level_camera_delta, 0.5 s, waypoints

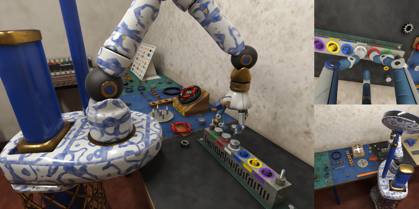R 260 365 574, 0 100 -1, -1 1 100, 39, tips 0 -28 146, 24 13 146, -24 14 146. Base. Camera 509, -2 41 91, 100 4 0

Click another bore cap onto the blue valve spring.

R479492638500500500505t500498500i502501500m498501500 B500500500
